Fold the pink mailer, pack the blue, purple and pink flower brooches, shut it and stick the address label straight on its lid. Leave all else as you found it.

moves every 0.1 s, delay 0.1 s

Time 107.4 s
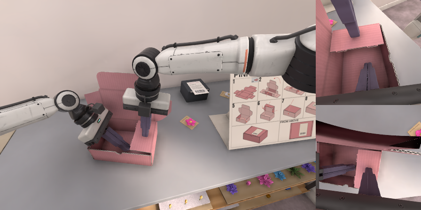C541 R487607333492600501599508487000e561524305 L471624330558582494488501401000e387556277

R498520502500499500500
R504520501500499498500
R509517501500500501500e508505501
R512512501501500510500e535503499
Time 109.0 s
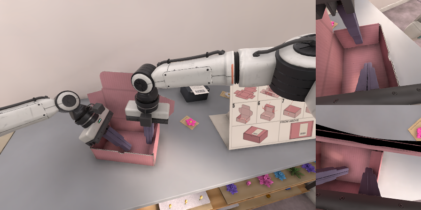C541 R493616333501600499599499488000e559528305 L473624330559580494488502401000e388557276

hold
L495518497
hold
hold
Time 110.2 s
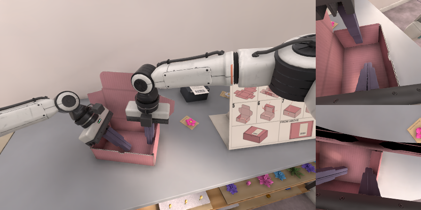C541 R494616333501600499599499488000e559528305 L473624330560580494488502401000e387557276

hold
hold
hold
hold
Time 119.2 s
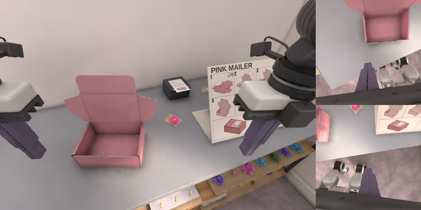C541 R551576297500600500600500504000e620512271 L433576295500600500600500504000e371524252

R501500500500501500500 L501500500 B500500442
B500500437
L501500500500501500500 B500500432
B500500429
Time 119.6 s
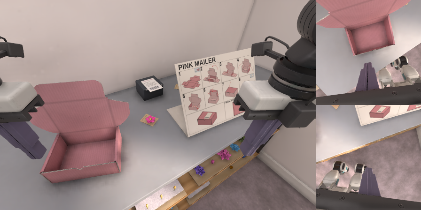C541 R551576297500600500600500503000e619512272 L434576295500600500600500503000e371524251

B500500426
R500500499 B500500422
B500500420
L500500501 B500500419
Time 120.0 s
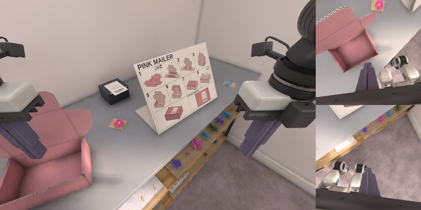C541 R551576297500600500600500503000e619512272 L434576295500600500600500503000e371524251

B500500418
B500500417
B500500418
B500500419
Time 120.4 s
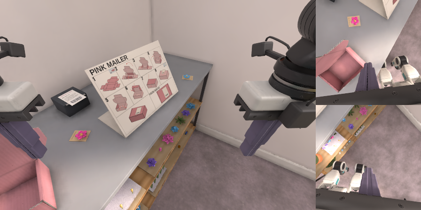C541 R551576297500600500600500503000e621512269 L434576295500600500600500503000e372524255

B500500421
B500500423
B500500425
B500500429
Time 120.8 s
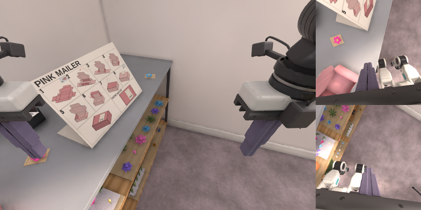C541 R551576297500600500600500503000e621512269 L434576295500600500600500503000e372524255

B500500433
B500500438
L500500499 B500500443
B500500448
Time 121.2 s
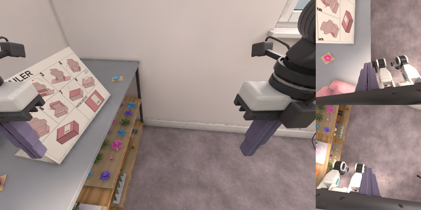C541 R551576297500600500600500503000e620512271 L434576295500600500600500503000e371524253

B500500454
L499500500 B500500460
B500500467
B500500474
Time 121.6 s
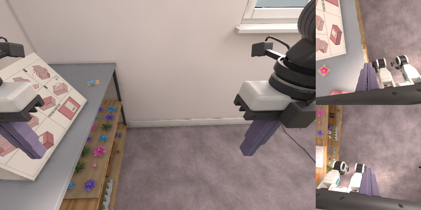C541 R551576297500600500600500503000e621512269 L433576295500600500600500503000e372524255

R499500501 B500500481
B500500488
R499500500500499500500 L499501499500499500500 B500500495
R500500500
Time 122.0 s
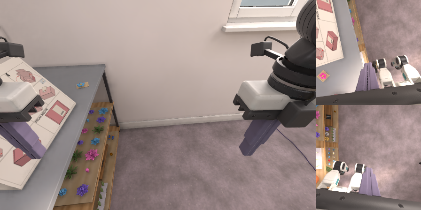C541 R551576297500600500600500504000e621512269 L433576295500600500600500504000e372524255

L500500500
hold
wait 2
B502500500
B507500500
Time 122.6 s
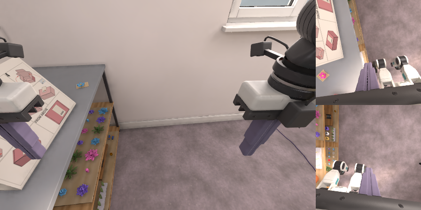C541 R551576298500600500600500504000e621512269 L433576295500600500600500504000e372524255

B516500500
B526500500
B534500500
B542500500
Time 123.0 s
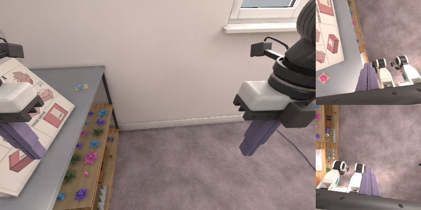C541 R551576298500600500600500504000e621512271 L433576295500600500600500504000e372524257

B549500500
B555500500
B559500500
B563500500
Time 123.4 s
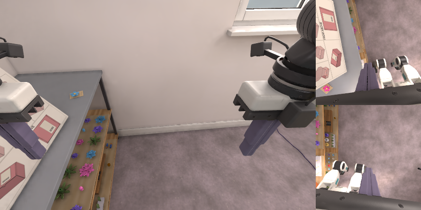C541 R551576298500600500600500504000e621512272 L433576295500600500600500504000e372524258

B566500500
B568500500
B568500500
B567500500
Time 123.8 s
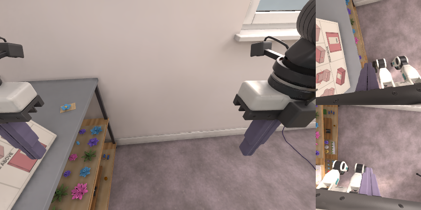C541 R551576297500600500600500504000e621512273 L433576295500600500600500504000e372524259

B565500500
B562500500
B558500500
B552500500
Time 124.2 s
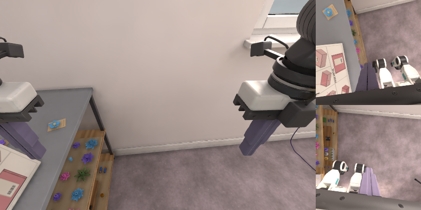C541 R551576297500600500600500504000e621512272 L433576295500600500600500504000e372524258

B546500500
B538500500
B530500500
B522500500
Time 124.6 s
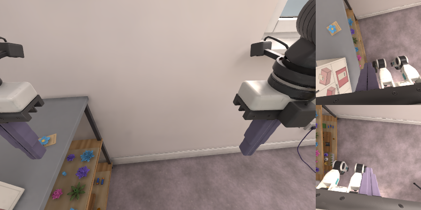C541 R551576297500600500600500504000e621512270 L433576295500600500600500504000e372524256

B514500500
hold
hold
L497501501500499500540 B500500500
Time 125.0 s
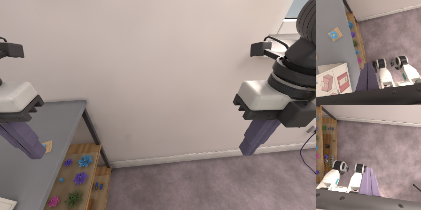C541 R551576298500600500600500504000e621512269 L433576295500600500600500504000e372524255

L482512513500496500540
L466524526500492500540
L458529530500489500540
L457529530500489500537
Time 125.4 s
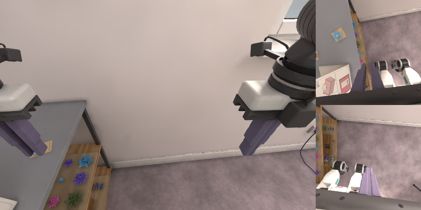C541 R551576297500600500600500504000e621512269 L424583302500600499599500513036e370529251

L458530531501489500500
L457530531501489501500
L457529531501489501500
L457529532501490501500e502505506
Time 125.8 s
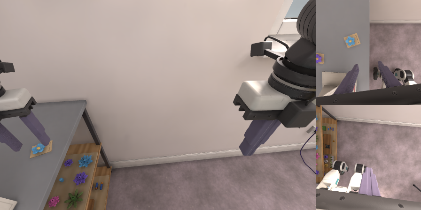C541 R551576298500600500600500504000e621512269 L405596316500600499596500529062e369534251

L459529530501490501500e504504510
L463529528501491501500e505506512
L474529520501494500500e504507509
L485526512501497500500
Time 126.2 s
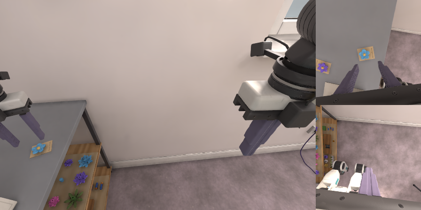C541 R551576298500600500600500504000e621512269 L387610328501600499590500543062e371537256

L494516505
L499505502501499501500
hold
hold
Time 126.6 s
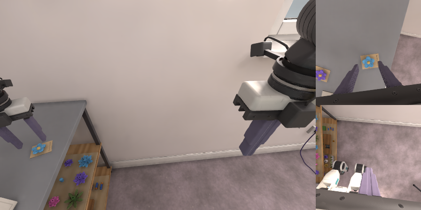C541 R551576298500600500600500504000e621512269 L386614330500600500590500544062e371538257

L500512500
L500524500
L499526500
L499519501
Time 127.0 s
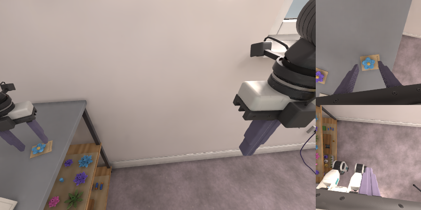C541 R551576297500600500600500504000e621512269 L386621330500600500590500544062e372540257

L500510500
hold
L500500500
hold
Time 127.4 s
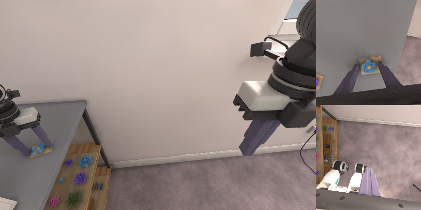C541 R551576298500600500600500504000e621512269 L385625330500600500590500544062e372541258

L500500500500500500477
hold
hold
hold
hold
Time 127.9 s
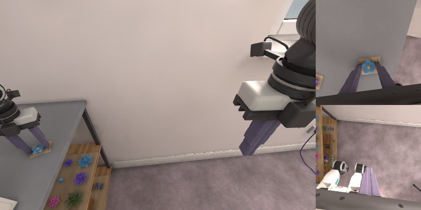C541 R551576298500600500600500504000e621512269 L385625330500600500590500544045e372541258

hold
hold
hold
R515505501500492500500 L501477498501500500497
R530510503500483500500 L503454493
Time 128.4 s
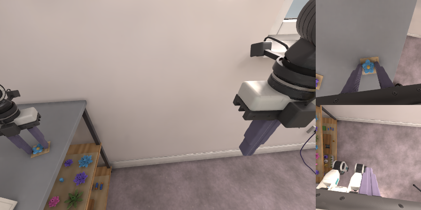C541 R554577298500600500600500509000e623513267 L386621329500600500590500544042e371540256

R536512502500480500500 L506446485502500499500
R535511503500480500500 L508451479502500498500e491486476
R534511503500480499500 L510456472502500498500
R535511503500480499500 L512458468503500498500
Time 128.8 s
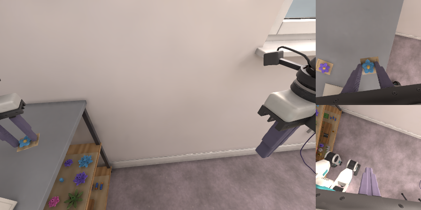C541 R567581299499600500594501535000e631524257 L388601323501600504590497544041e367535245

R535511503500480499500 L513458466504500498500
R535511503501480499500 L513459466504500498500
R534512503501480500500 L513459468503500498500
R534511503500480500500 L513458468503500498500
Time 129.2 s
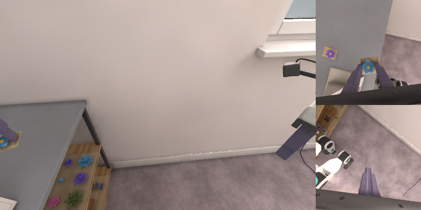C541 R584587301499600500576500565000e636532247 L394580306504599512589491544041e364535232

R535511503500480499500 L513457468503501498500
R535511503501480499500 L512457468503501497500
R533511503501481499500 L512458468503500497500
R528509503500484499500 L512462471503500498500
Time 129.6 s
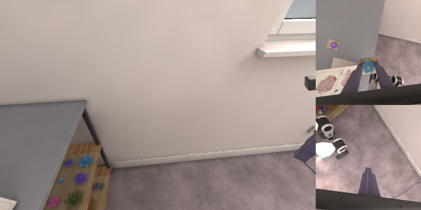C541 R598591302499600500557500582000e638537238 L399564294507598517589486543041e363535225

R516505502500490499500 L507477483
R506502501 L503493494
R500500501
L500500501
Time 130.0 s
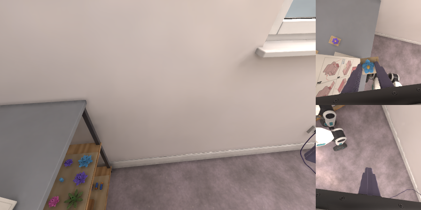C541 R604593302500600500546500589000e638538236 L402556287508598520589485542041e363535224

hold
hold
B500500501
B500500506
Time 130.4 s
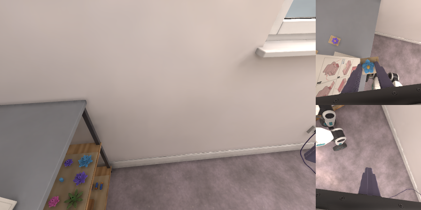C541 R604593302500600500546500589000e638538237 L401556288508598519589485542041e363535224

B500500512
B500500519
B500500525
L500500499 B500500531
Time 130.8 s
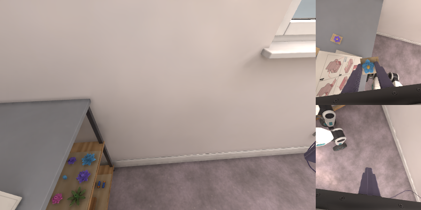C541 R604593302500600500546500589000e638538238 L401556288508598519589485542041e363535223

B500500537
R500500501 B500500543
L499500500 B500500548
R499500500 B500500553
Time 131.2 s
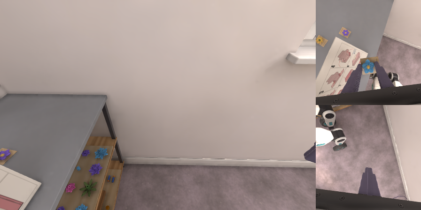C541 R604593303500600500546500589000e638538240 L401556287508598519589485542041e363535222

B500500558
B500500562
L500500499 B500500566
R500500501 B500500570
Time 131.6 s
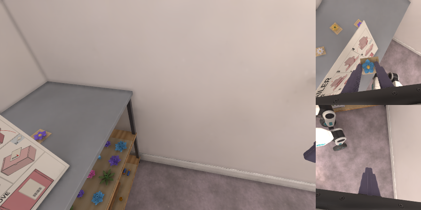C541 R604593303500600500546500589000e638538237 L401556287508598519589484542041e363535224

B500500574
B500500576
B500500578
B500500580
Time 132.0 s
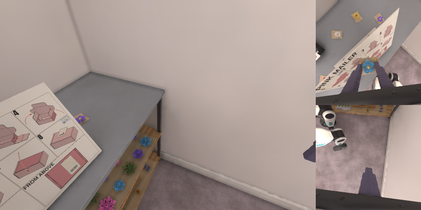C541 R604593303500600500546500589000e637538241 L401556287508598519589484542041e363535220

B500500582
B500500583
B500500584
B500500584
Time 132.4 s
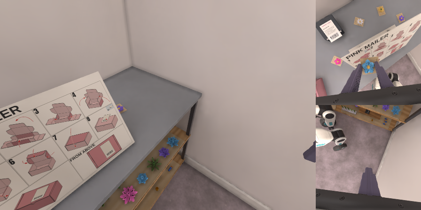C541 R604593303500600500546500589000e637538242 L401556287508598519589484542041e363535219

B500500583
B500500581
B500500580
B500500578
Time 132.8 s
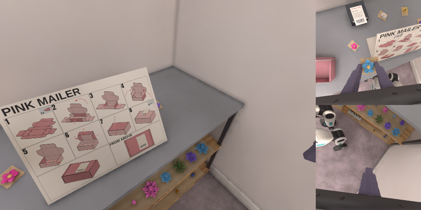C541 R604593303500600500546500589000e638538237 L401556287508598519589484542041e363535224

B500500576
B500500573
B500500570
B500500566
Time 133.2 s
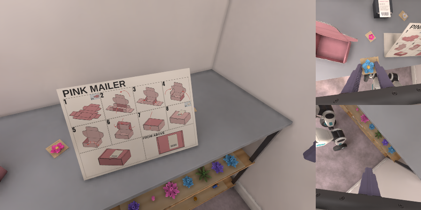C541 R604593303500600500546500589000e638538241 L401556287508598519589484542041e363535220

B500500562
B500500557
B500500552
R500500499 B500500547
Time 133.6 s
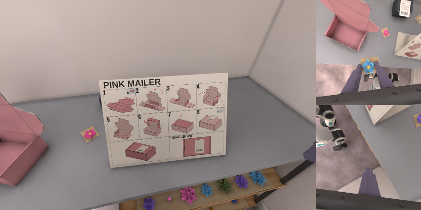C541 R604593303500600500546500589000e638538240 L401556287508598519589484542041e363535221

L500500501 B500500542
B500500536
R501500500 B500500530
L501500500 B500500524
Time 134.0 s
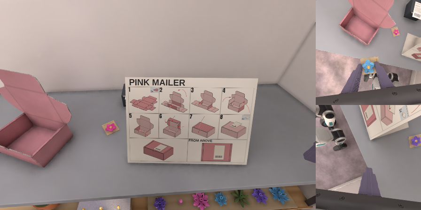C541 R604593303500600500546500589000e638538238 L401556287508598519589484542041e363535223

B500500517
L501500501 B500500511
hold
hold
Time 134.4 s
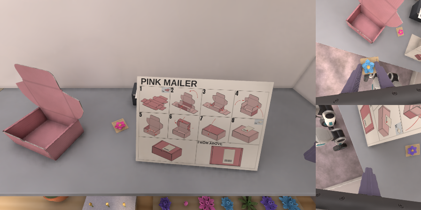C541 R604593302500600500546500589000e638538237 L402556288508598519589484542041e363535225

R500500499
hold
hold
hold
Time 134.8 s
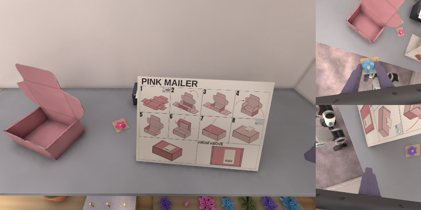C541 R604593302500600500546500589000e638538237 L402556288508598519589485542041e363535225

R502507526501496503540
R505514551502492505540
R505519560502491506540
R505519560502491506540
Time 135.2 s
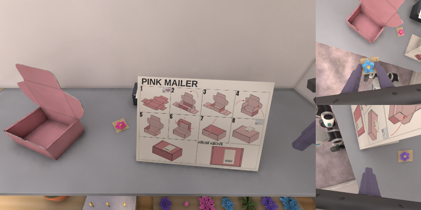C541 R605598320493600501538501592008e636535248 L402556288508598519589485542041e363535224

R505518560503490506540
R505518560503490506532e479495545
R505517558503492505500e474498548
R505516555503493505500e470504545
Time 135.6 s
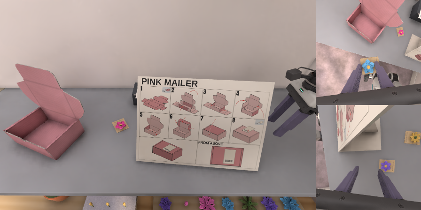C541 R608607348483598502524502597062e626533269 L402556288508598519589485542041e363535225

R501519542503494504500
R498521528502496502500
R497515514
hold
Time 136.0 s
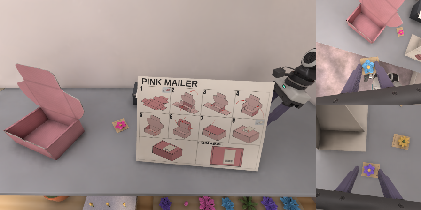C541 R607613358479598503519501598062e616537282 L402556288508598519589485542041e363535224

hold
hold
R501513501501498500500
R501524501501496500500
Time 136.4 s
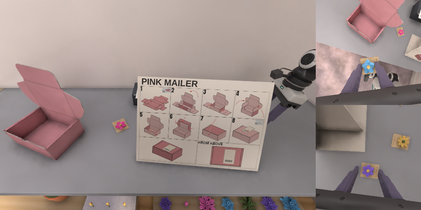C541 R607617359479598503517500599062e616538282 L402556288508598519589484542041e363535225

R500526500
R500519501
R500510500
hold
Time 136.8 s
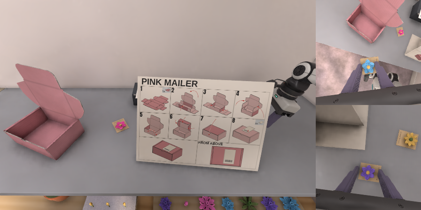C541 R607624359479598503515500599062e615542283 L402556288508598519589485542041e363535224

hold
hold
R500500500500500500478
hold
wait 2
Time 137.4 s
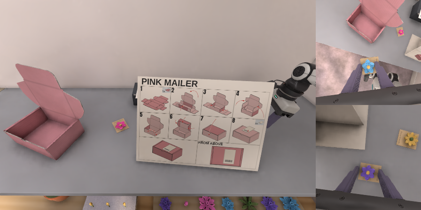C541 R607624359479598503515500599049e615542283 L402556288508598519589485542041e363535225

hold
hold
hold
hold
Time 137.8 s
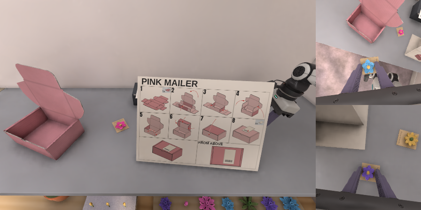C541 R607624359479598503515500599042e615542283 L402556288508598519589485542041e363535225

R500500500500500500496
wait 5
R503479494 L503501498501500500500
R505460486500501500500e517479482 L505501496
R504458473500503500500e525476471 L506501495502500499500
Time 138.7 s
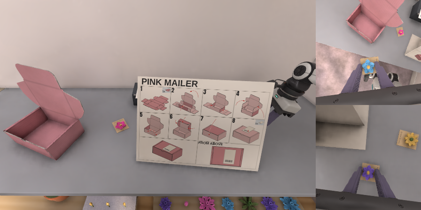C541 R608618357479598504515499599041e619538279 L402556287508598520589484542041e363535224

R501468462499504500500e529485460 L506501495502500499500
R500477455499504500500e529495454 L506501495502500499500
R499482452500505501500e526499452 L506502495
R498483450499506501500 L506502496501500499500
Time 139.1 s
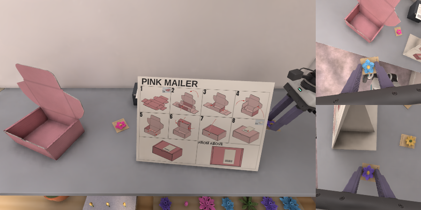C541 R609604338480598506523499597041e632534259 L405557285509597523589482542041e363536221

R496483451499506500500 L506501496502500499500
R492482453499507500500 L505501496502500499500
R486482455499508501500 L505502495502500499500
R476486461499508501500 L506502496
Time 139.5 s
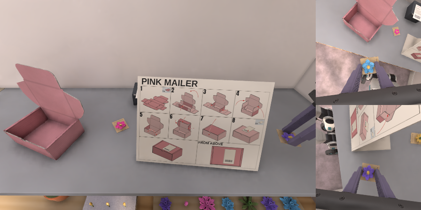C541 R606597319481598508532499595041e638538239 L407557283510596525589480541041e363538219

R470490469499507500500 L506501496501500499500
R479495483499505500500 L504501498
R493499494
L500500500
